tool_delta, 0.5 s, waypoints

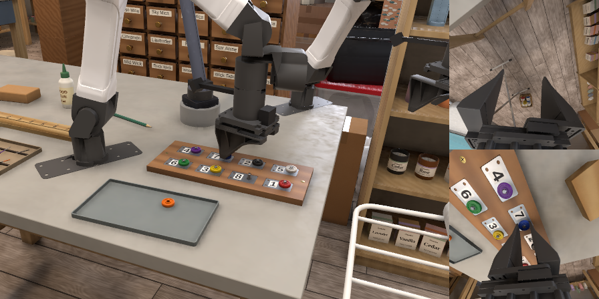R 17 360 707, 0 100 2, 54 -1 84, 21. L 426 271 784, 0 100 5, 85 -3 52, 75. Camera 388, 2 45 89, 100 -4 0

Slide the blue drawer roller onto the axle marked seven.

R502499500500501500513 L500500500
